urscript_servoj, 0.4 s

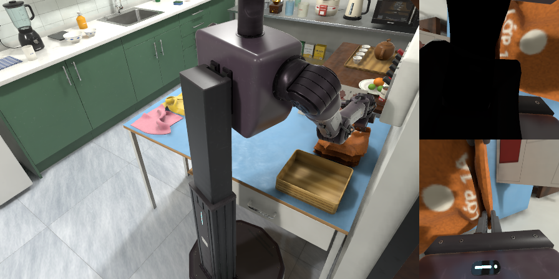R joints 36 -5 -17 46 0 -55 -92, 702 -98 885, 45 3 -89, 84 33 43, 7. L joints 25 -9 -22 59 10 -56 -57, 651 24 885, 49 -8 -87, -84 -33 -44, 7. Torso joints 874. Base. Camera -470 -609 1739, 40 66 -63, 83 -56 -6
servoj([0.6351, -0.0793, -0.3005, 0.7947, 0.0041, -0.9674, -1.6009]) # right
rq_move(238) # right
servoj([0.4411, -0.1543, -0.3888, 1.0288, 0.1743, -0.9782, -1.0029]) # left
rq_move(238) # left
set_torso([0.874])
set_base([0.000, 0.000, 0.0000])

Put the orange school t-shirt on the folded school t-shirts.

servoj([0.7812, -0.1223, -0.2951, 0.5080, -0.0031, -0.8941, -1.5946]) # right
rq_move(243) # right
servoj([0.5197, -0.1867, -0.2994, 0.8669, 0.0983, -0.9533, -0.9908]) # left
rq_move(242) # left
